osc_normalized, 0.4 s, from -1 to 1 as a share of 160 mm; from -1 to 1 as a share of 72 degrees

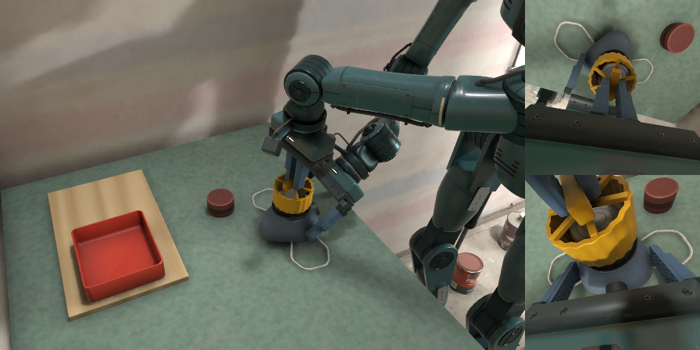R 546 -15 27, 82 8 -56, 10 -100 0, 107. L 561 -6 124, 1 -13 -99, 33 -94 13, 11. Base. Camera 840 606 649, -26 -75 -61, -94 33 0

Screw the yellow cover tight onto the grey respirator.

[0.000, 0.000, 0.000, 0.000, 0.000, 0.000, -0.72, 0.007, -0.046, -0.019, 0.079, 0.010, -0.004, 1.00, 0.000, 0.000, 0.000]
